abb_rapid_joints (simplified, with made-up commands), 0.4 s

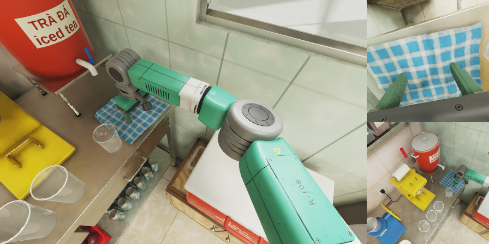R joints 58 80 -81 62 76 -86 6, 589 -301 825, 12 -1 -99, 5 100 -1, 78. Torso joints 23. Base. Camera 237 -62 1325, 29 -48 -82, -85 -52 0
MoveAbsJ [58.2,79.7,-81.3,62.4,75.6,-85.8,5.7], v10, fine, tool0;
g_MoveTo 77.8;
Set_torso [22.6];
Set_base [0.0,0.0,0.0];

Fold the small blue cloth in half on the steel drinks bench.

MoveAbsJ [50.6,82.0,-79.1,61.0,69.5,-83.1,28.8], v300, fine, tool0;
g_MoveTo 56.0;
Set_base [-0.1,0.0,0.0];
